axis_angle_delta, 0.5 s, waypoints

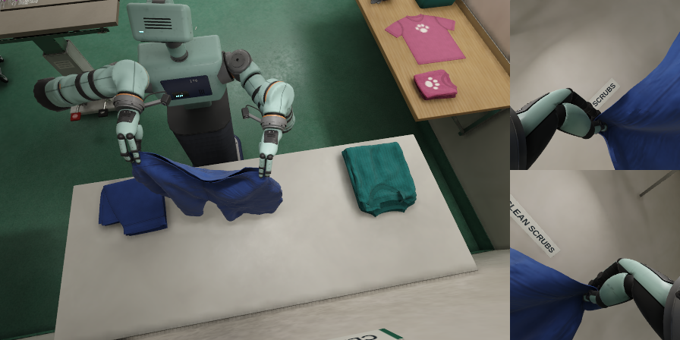R 542 -76 630, 66 -13 -74, 74 -5 67, 0, tips 14 31 105, 19 42 105, 3 37 104. L 606 227 571, 56 -18 -81, -80 16 -58, 0, tips 15 -31 105, 19 -43 106, 4 -37 104. Base. Camera 823 171 1147, -37 6 -93, 16 99 0

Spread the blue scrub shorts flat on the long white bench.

right position: 0.0 0.2 -2.6; rotation: -0.01 0.88 -0.47 1.6; thumb: 0.5 4.0 -2.7; index: -0.6 -2.8 -1.8; middle: 0.2 -1.2 -0.8
left position: 2.1 2.0 3.3; rotation: 0.68 -0.67 0.30 8.5; thumb: 0.4 -3.9 -2.6; index: -0.5 2.9 -1.8; middle: 0.1 1.1 -0.8
base: 0.0 0.0 0.0
